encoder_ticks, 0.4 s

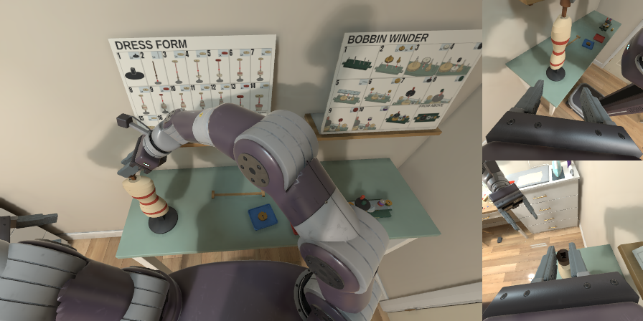R joints -44 22 21 78 -113 -41 -96, 373 296 350, -3 80 -60, 100 4 0, 26. L joints 80 32 12 90 -148 -90 -151, 232 471 276, 42 -67 -61, -85 -53 0, 71. Torso joints 730. Base. Camera 17 0 801, 63 -3 -77, -4 -100 0
1551,2295,2283,2938,767,1587,961,26,2956,2408,2190,3073,367,1028,328,71,730,0,0,2048

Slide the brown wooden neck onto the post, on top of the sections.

1550,2297,2289,2938,775,1590,951,22,2956,2408,2190,3073,367,1028,328,71,730,0,0,2048
